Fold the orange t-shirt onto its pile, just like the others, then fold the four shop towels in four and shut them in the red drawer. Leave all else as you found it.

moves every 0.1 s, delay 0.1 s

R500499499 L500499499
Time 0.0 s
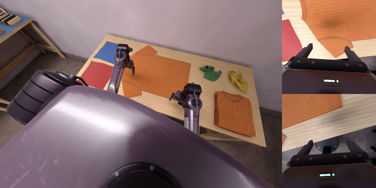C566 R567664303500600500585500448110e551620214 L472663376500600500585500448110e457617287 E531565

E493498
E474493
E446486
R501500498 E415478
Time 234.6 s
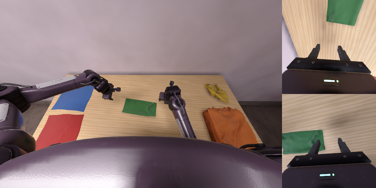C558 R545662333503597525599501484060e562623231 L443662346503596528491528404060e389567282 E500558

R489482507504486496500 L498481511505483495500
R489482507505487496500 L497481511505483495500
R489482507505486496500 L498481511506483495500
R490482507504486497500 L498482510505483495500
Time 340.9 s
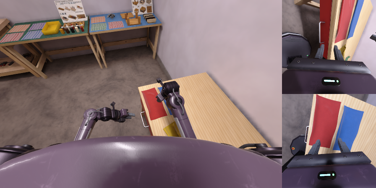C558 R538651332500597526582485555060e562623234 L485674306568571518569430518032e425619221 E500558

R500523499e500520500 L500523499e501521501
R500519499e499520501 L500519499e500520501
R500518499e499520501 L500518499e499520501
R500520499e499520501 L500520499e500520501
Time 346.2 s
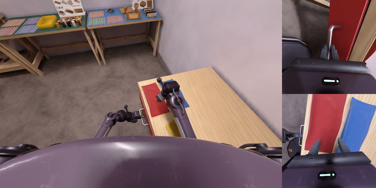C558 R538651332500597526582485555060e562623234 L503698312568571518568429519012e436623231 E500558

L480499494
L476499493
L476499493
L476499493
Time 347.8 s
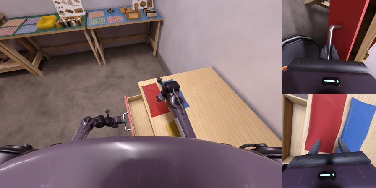C558 R538651332500597526582485555060e562623234 L467698302568571519568429519012e419618222 E500558

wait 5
L502499499
hold
hold
L495499497
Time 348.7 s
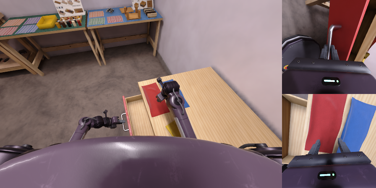C558 R538651332500597526582485555060e562623234 L465698302568571519568429519012e417617222 E500558

L488499495
L482499493
L481499493
L481499493
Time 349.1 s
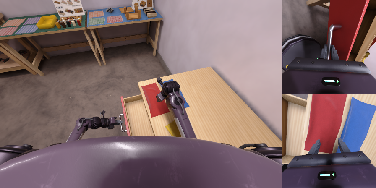C558 R538651332500597526582485555060e562623233 L460698300568571519568429519012e415616221 E500558

L483499494
L489499495
hold
hold
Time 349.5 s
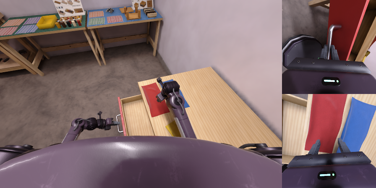C558 R538651332500597526582485555060e562623234 L454698299568570519568429519012e413615220 E500558

hold
L497499497
L494499496
L492499496
L492499496
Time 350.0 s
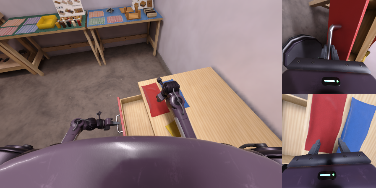C558 R538651332500597526582485555060e562623233 L453698298568571519568429519012e412615220 E500558

hold
hold
hold
L497499497
L494499496
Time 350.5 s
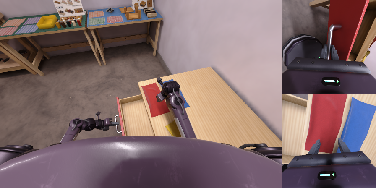C558 R538651332500597526582485555060e562623234 L452698298568571519568429519012e411614220 E500558

L492499496
L493499496
L495499497
hold
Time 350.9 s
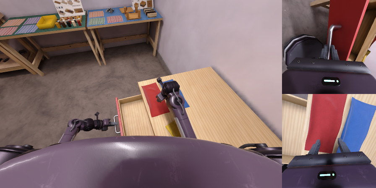C558 R538651332500597526582485555060e562623234 L449698297568571519568429519012e410614220 E500558

hold
hold
R499502501501507503500
R497504504502514506500
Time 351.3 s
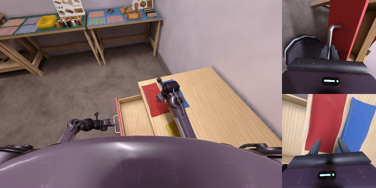C558 R538651332500596526583485554060e562623234 L449698297568571519568429519012e410614220 E500558

R497504505502517506500
R497504504502517506500
R496504504502517507500
R496504504502517507500
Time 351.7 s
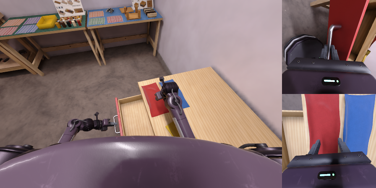C558 R537653334498596529595493531060e562623234 L449698297568571519568429519012e410614220 E500558

R497504505502517506500
R497504504502517506500
R497504504502517506500
R497504504502517506500
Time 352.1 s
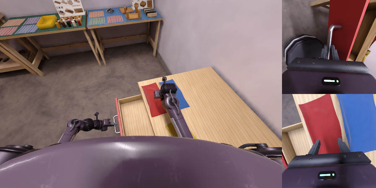C558 R535655337497594533600502505060e561623234 L449698297568571519568429519012e410614220 E500558

R497504505503517507500
R496504504502517507500
R497504503500517506500
R498504504499516505500
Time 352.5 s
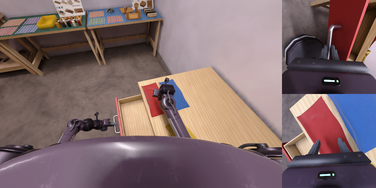C558 R533657339497593536597512479060e559623235 L449698297568571519568429519012e410614220 E500558

R499504503498516505500
R499504502496517505500
R499504502496517505500
R499505502496517505500
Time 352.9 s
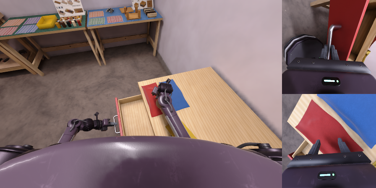C558 R533660341498595533587517454060e559623239 L449698297568571519568429519012e410614220 E500558

R498505501496517506500
R499504502496517505500
R499504502496517505500
R498505502496517505500
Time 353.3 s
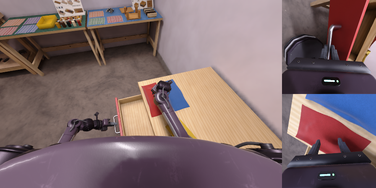C558 R532662342499596527570520432060e556622244 L449698297568571519568429519012e410614220 E500558

R498504502496517505500
R499504502496516505500
R499505502495516504500
R499508501493515503500
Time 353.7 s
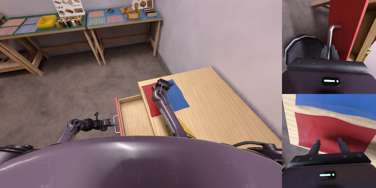C558 R531664343498598522552520417060e553622248 L449698297568571519568429519012e410614220 E500558

R499510502490513501500
R499511501488512500500
R500511501489510499500
R500510500492507499500
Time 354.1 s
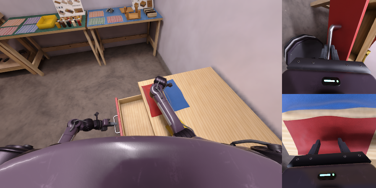C558 R530669344499600506531506405060e551619257 L449698297568571519568429519012e410614220 E500558

R500509499496504499500
R500507499498501500500
R501504498
hold
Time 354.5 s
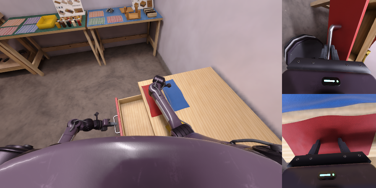C558 R530673345500600499526499403060e549617262 L449698297568571519568429519012e410614220 E500558

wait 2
R501501498500500500490
R501501498500500500490
R501501499500500500490
hold
R502501498
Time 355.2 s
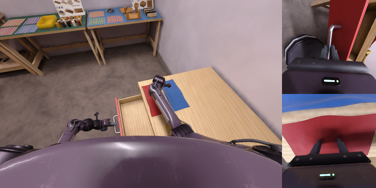C558 R529673345500600500526500403050e548617262 L449698297568571519568429519012e410614220 E500558

hold
R502501498500500500494
hold
R503501499500499500492
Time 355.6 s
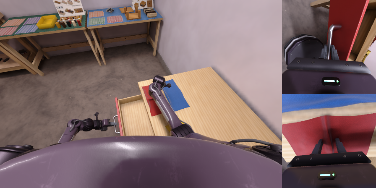C558 R530673345500600500526500403044e549617262 L449698297568571519568429519012e410614220 E500558

hold
R503501499500500500492
hold
R503501499500500500493
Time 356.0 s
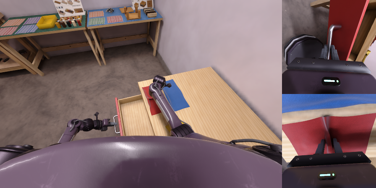C558 R530673345500600500526500403028e549617262 L449698297568571519568429519012e410614220 E500558

hold
R503501499500500500492
R504501499
R504501499500500500494
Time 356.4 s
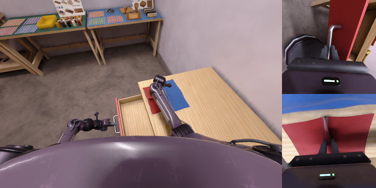C558 R530673345500600500526500403014e549617262 L449698297568571519568429519012e410614220 E500558

hold
R503501499501500499494
R503501499501500499494
R503502499500500500500
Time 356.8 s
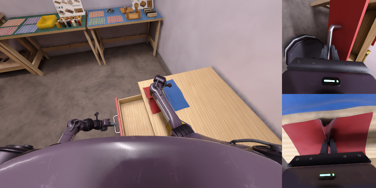C558 R531673345500600500526500403008e549617262 L449698297568571519568429519012e410614220 E500558

hold
R503501499
hold
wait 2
R501489499505500501500
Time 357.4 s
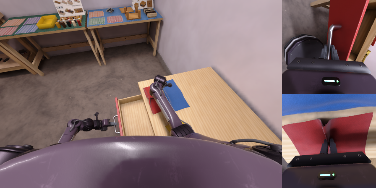C558 R531673346500600500526500403008e549617262 L449698297568571519568429519012e410614220 E500558

R500476500510500502500
R498470500512500503500
R498469501512500503500
R497469501511500503500
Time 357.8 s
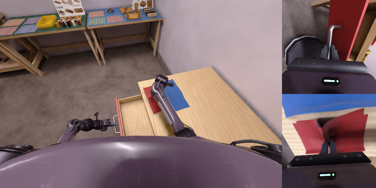C558 R531665346497599512526512404006e552619257 L449698297568571519568429519012e410614220 E500558

R497470500510500503500
R497470499509500503500
R496470499509500503500
R496470500509500502500
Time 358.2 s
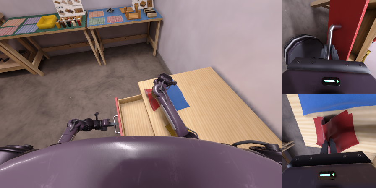C558 R529651346493596527525528407006e555621253 L449698297568571519568429519012e410614220 E500558

R496470500508500502500
R496469499508500503500
R496471499508500503500
R498482499505500501500
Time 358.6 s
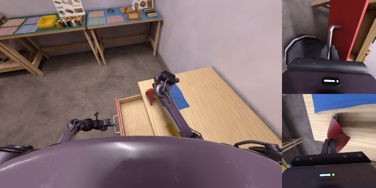C558 R527638347489591540524541412004e559621253 L449698297568571519568429519012e410614220 E500558

hold
hold
hold
hold
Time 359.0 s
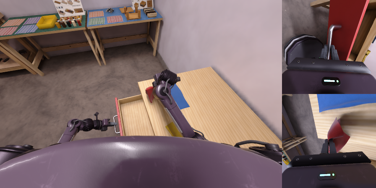C558 R526634347489589543523545414004e561620253 L449698297568571519568429519012e410614220 E500558

hold
hold
hold
hold
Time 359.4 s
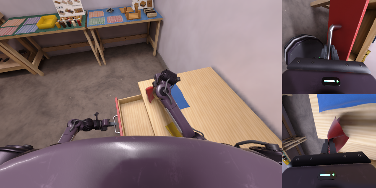C558 R526634347489589543523545414004e561620253 L449698297568571519568429519012e410614220 E500558

hold
hold
hold
hold
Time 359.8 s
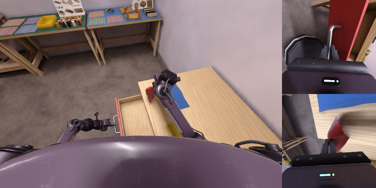C558 R526634347489589543523545414004e561620253 L449698297568571519568429519012e410614220 E500558

hold
hold
hold
hold
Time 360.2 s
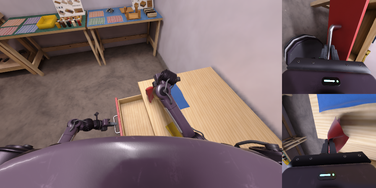C558 R526634347489589543523545414004e561620253 L449698297568571519568429519012e410614220 E500558

hold
L500499498500500500518
L501499498
hold
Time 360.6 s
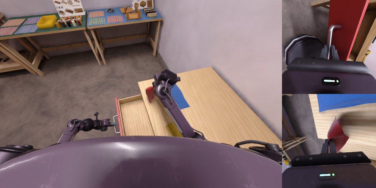C558 R526634347489589543523545414004e561620253 L449698297568571519568429519012e410614220 E500558

hold
R502499499
hold
R501499499 L501499500
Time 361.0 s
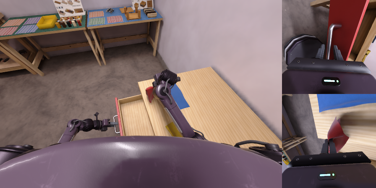C558 R526634347489589543523545414004e561620253 L449698297568571519568429519030e410614220 E500558

L501498500
hold
L499498499
L496495498
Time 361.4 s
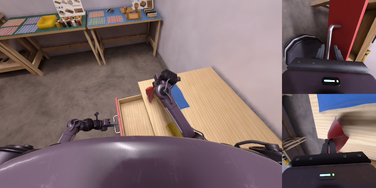C558 R526634347489589543523545414004e561620253 L449698297568571519568429519030e410614220 E500558

L490488496
L484482494
L481479493
L482474493e478483491
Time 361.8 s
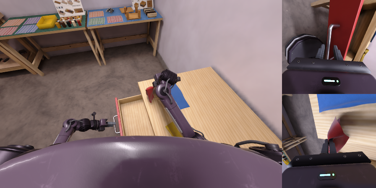C558 R526634347489589543523545414004e561620253 L444694296568571519568429519030e407612218 E500558

L490466492e473477487
L498459490e476476483
L502455489e479474482
L504453489500500500530e480472483
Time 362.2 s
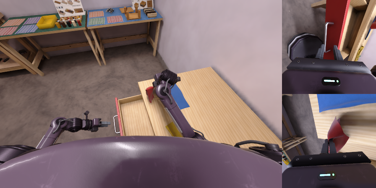C558 R526634347489589543523545414004e562620253 L439679292568571519568429519030e398603211 E500558

L507454490501500501500e480470484
L512456490502499501500e488475482
L521459491504498503500e501485478
L528463491505498504500e513496476
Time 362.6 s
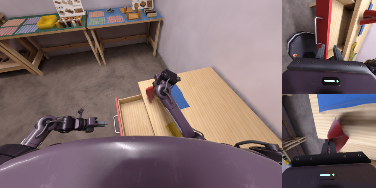C558 R526634347489589543523545414004e561620253 L442660288567572520569430518031e390591203 E500558

L530464491506498505500e518501477
L525469493505498504500
L513484496503498502500
L503496499
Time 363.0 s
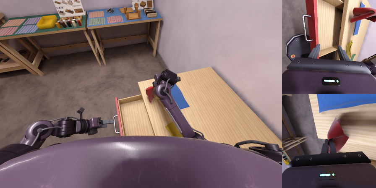C558 R526634347488589543523545414004e561621253 L453645285561574528574434515060e396589194 E500558

hold
hold
hold
hold
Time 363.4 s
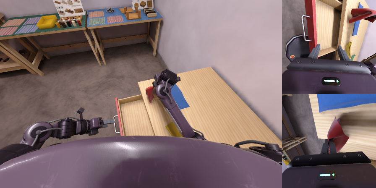C558 R526634347489589543523545414004e561620253 L454644285561574529573434516060e397589193 E500558

hold
L501499499
hold
hold
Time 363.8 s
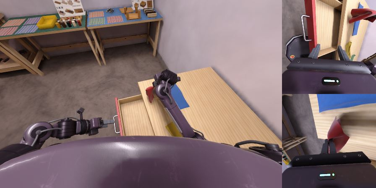C558 R526634347489589543523545414004e561620253 L454644285561574529573434516060e397589193 E500558

B502500505
B508500519
B515499536
B520499550
